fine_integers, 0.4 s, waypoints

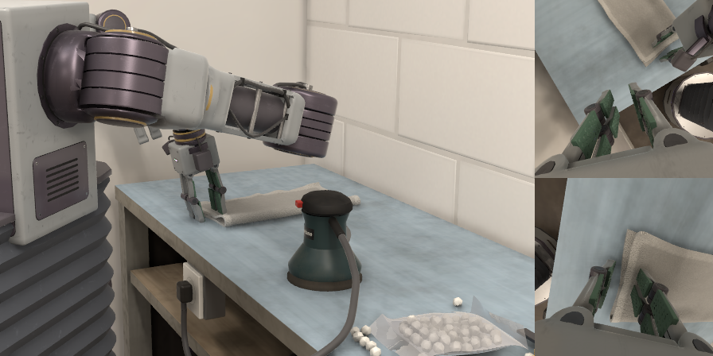R 636 -107 23, 17 -14 -97, 74 -64 22, 38. L 716 65 154, 9 -31 -95, -86 -50 8, 28. Camera -964 -812 518, 91 33 -24, 34 -94 0
63590,-10659,2349,26702,12201,1423,3847,71639,6461,15388,25128,-14321,3395,2819

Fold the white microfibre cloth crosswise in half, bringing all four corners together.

64074,-10962,2000,26652,12173,1504,2378,71694,6495,15333,25133,-14323,3381,2818
